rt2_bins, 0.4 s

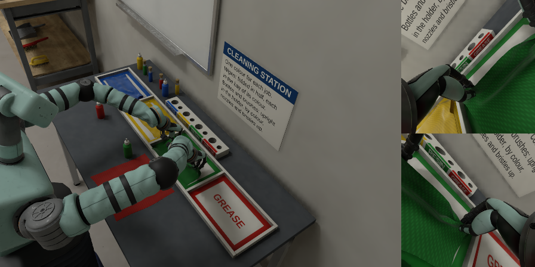R 675 -97 43, 0 0 -100, 100 -1 0, 2, tips 13 30 105, 18 44 106, 4 46 105. L 683 81 43, 0 0 -100, -100 1 0, 0, tips 11 -34 104, 18 -44 106, 3 -48 105. Base. Camera 104 -780 1066, 47 56 -68, 80 -59 7

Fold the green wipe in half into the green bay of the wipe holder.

0 148 128 119 128 128 128 255 128 128 128 128 128 128 128 128 128 148 128 119 128 128 128 255 128 128 128 128 128 128 128 128 128 128 128 128
